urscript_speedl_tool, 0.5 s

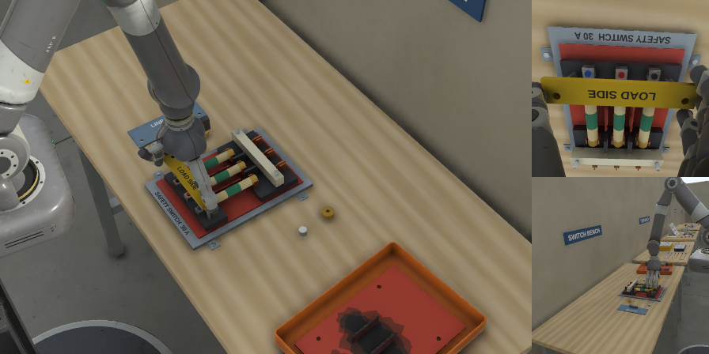R -221 1334 1167, 0 100 0, -55 0 83, 152, tips 0 -100 172, 30 88 178, 0 101 173, -30 88 178. Base. Camera 2293, -3 75 66, 100 4 0

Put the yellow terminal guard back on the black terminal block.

speedl(in_tool([0.000, 0.003, 0.020, 0.02, 0.00, 0.00]), a=5)
rq_move(0)
set_thumb([0.000, 0.000, 0.000])
set_index([0.000, 0.000, 0.000])
set_middle([0.000, 0.000, 0.000])
set_ring([0.000, 0.000, 0.000])
set_base([0.000, 0.000, 0.000])
